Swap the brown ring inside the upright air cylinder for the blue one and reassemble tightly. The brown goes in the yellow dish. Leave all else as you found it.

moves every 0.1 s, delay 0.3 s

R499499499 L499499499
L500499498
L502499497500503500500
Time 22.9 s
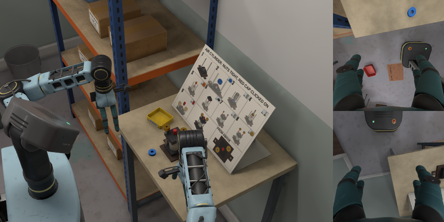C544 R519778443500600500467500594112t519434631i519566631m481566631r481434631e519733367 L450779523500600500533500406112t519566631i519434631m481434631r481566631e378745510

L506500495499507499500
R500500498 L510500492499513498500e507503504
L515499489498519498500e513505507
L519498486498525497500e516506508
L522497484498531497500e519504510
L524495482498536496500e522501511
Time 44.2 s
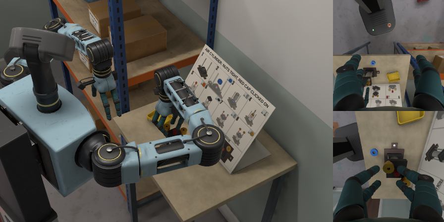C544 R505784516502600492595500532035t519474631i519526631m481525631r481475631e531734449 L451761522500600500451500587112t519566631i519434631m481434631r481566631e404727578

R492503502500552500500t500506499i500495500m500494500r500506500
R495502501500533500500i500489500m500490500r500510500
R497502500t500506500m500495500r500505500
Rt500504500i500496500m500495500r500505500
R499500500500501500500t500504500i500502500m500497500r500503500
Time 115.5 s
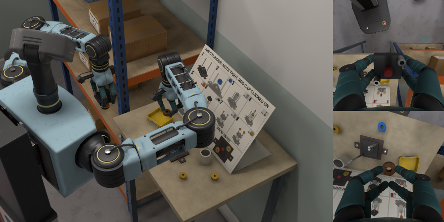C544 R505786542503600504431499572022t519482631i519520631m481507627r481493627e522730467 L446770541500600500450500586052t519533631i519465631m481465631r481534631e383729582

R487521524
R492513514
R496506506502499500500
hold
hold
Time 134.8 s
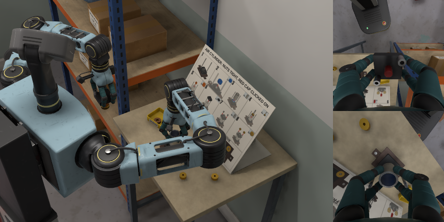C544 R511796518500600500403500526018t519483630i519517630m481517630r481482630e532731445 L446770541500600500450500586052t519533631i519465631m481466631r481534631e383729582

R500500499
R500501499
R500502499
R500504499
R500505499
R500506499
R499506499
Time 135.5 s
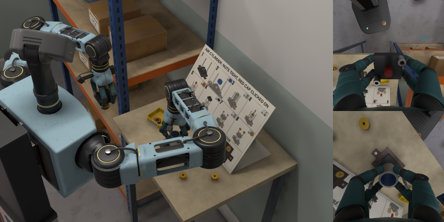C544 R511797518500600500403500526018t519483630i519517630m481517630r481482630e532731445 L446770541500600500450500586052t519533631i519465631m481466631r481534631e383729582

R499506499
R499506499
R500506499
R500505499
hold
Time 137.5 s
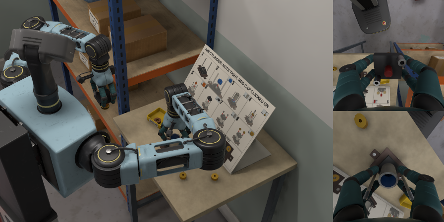C544 R511802518500600500403500526038t519473631i519527631m481527631r481472630e532733445 L446770541500600500450500586052t519533631i519465631m481466631r481534631e383729582

R500458499500498500500t500501500i500498500m500497500r500502500 L537498486
R500449499501496500500t500505499i500492498m500492498r500507499e500479496 L546498483
R504449496501493500500t500501500i500498500m500498500r500501500e500477493 L552499481
R509457491501489500500t500504500i500494499m500494499r500506499 L554499479
R517473483501484499500t500499501i500503501m500503501r500498501 L555499479
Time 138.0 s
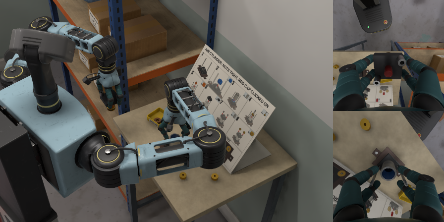C544 R511791518500600500403500525037t519473631i519526631m481526631r481474630e532728444 L456770538499600499450500586052t519533631i519465631m481466631r481534631e397728580

R525491476502478499500 L555498479
R534507469502475500500 L555498479
R540518464502475500500 L555498480
R543523461502476500500 L555499480e544495465
R544525459502476500500 L555499480e542493461
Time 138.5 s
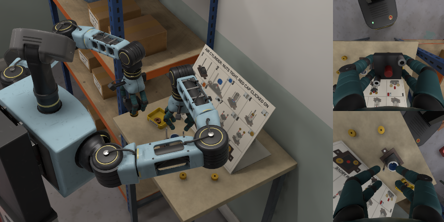C544 R518778513500600503400500504033t519475631i519524631m481524631r481476631e533725434 L478770530498600499450500586052t519533631i519465631m481466631r481534631e419727571

R543526460502476500500 L552499481
R540528462502475500500 L548500482
R534530469502476500500 L539507486
R524534477502480500500 L526517490
R514532487501486500500 L514526495
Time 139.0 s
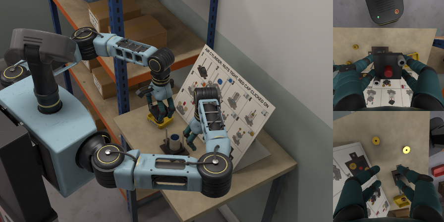C544 R536788496497600506405499468035t519475631i519525631m481525631r481475631e533731415 L502770521498600499450500586052t519533631i519465631m481466631r481534631e436725555

R505526494501492499500 L506530499
R500517498500496499500e501502503 L501528500
L499522500
L498514499
L498507500
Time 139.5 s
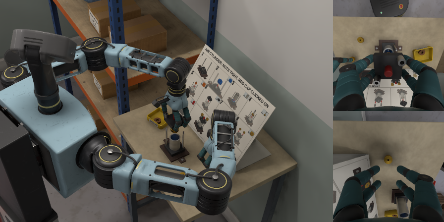C544 R545801489495600507415500447035t519475631i519525631m481525631r481475631e531735411 L511779518499600500450500586052t519533631i519465631m481466631r481534631e441730548

hold
R499499500
hold
hold
hold
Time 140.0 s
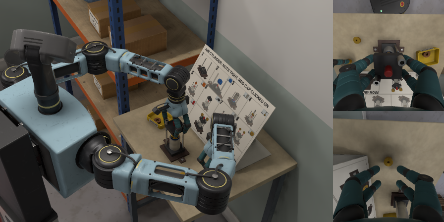C544 R545803489496600507416500446035t519475631i519525631m481525631r481475631e532734411 L511785518500600500450500586052t519533631i519465631m481466631r481534631e441732549

hold
R498499500 L498498500
R498499501 L497498501
hold
hold
R498499500
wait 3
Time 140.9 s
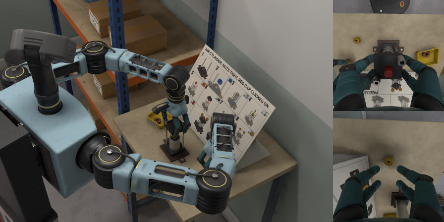C544 R544803489496600507416500446035t519475631i519525631m481525631r481475631e532734411 L511784518500600500450500586052t519533631i519465631m481466631r481534631e441732549

L499500499
L499502499500501500500
L499504499
L498505500
L498505500
L498505500e499501500
L498506500e501499499
L498506500
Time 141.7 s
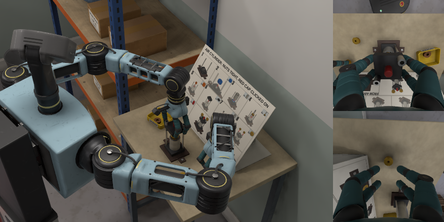C544 R544803489496600507416500446035t519475631i519525631m481525631r481475631e532734411 L511786518500600500451500587052t519533631i519465631m481466631r481534631e441733549

L498506500
L499504500
L498503500
L498502500
L498501500
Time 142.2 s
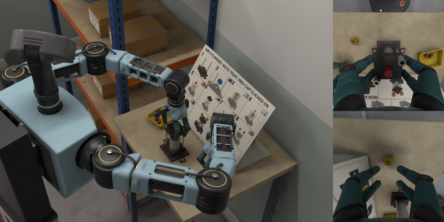C544 R544803489496600507416500446035t519475631i519525631m481525631r481475631e532734411 L511789518500600500450500587052t519533631i519465631m481466631r481534631e441733549

hold
hold
hold
hold
L498499500
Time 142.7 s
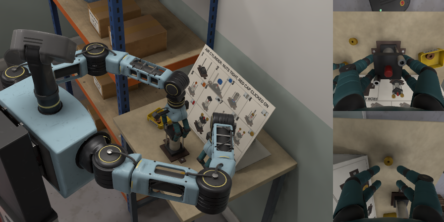C544 R544803489496600507416500446035t519475631i519525631m481525631r481475631e532734411 L511791518500600500451500587052t519533631i519465631m481466631r481534631e441734549

L498500501
L498502501
L498504500
L498506500
L499506500
L499506500
L499505500
L498505500
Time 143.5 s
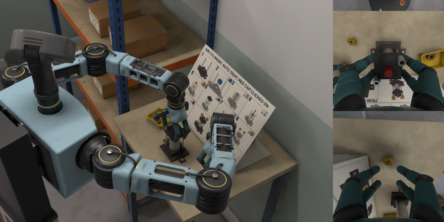C544 R544803489496600507416500446035t519475631i519525631m481525631r481475631e532734411 L511793518499600500451500587052t519533631i519465631m481466631r481534631e441735549

L498506500
L498506500
L498506500
hold
hold
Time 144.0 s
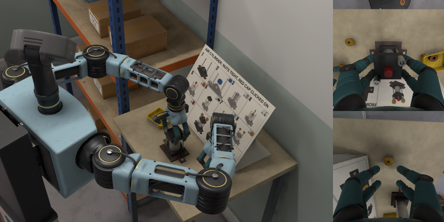C544 R544803489496600507416500446035t519475631i519525631m481525631r481475631e532734411 L511796518500600500451500587052t519533631i519465631m481466631r481534631e441737549

hold
L499500500t500489498i500519496m500519496r500482497
Lt500496499i500507499m500507499r500494499
Lt500501500i500499500m500499500r500501500
Lt500503500i500497500m500497500r500503500
Lt500505500i500495500m500495500r500505500
Lt500510500i500490500m500490500r500509500
Lt500508500i500493500m500492500
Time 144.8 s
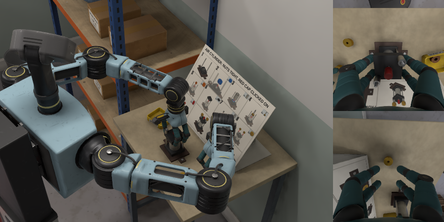C544 R544803489496600507416500446035t519475631i519525631m481525631r481475631e532734411 L511797518500600500450500587056t519536631i519463631m481464631r481536631e441737549

Lt500504500m500495500r500505500
Li500499500m500499500
hold
L498499500
L498494500
L498487500
L498474500
